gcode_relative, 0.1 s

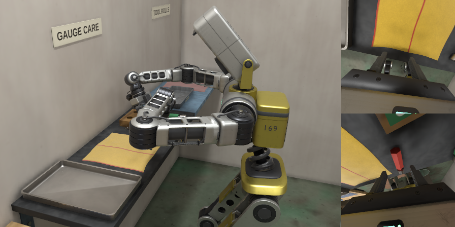R 453 -195 933, -45 15 -88, -31 -95 0, 62. L 371 55 943, 23 -2 -97, -11 -99 0, 60. Base. Camera 72 1161 1553, 19 -90 -39, -98 -21 1

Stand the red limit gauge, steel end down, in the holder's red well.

T1 G91 G1 X0.5 Y-0.7 Z-1.3
T2 G91 G1 X-0.8 Y-1.1 Z-1.4
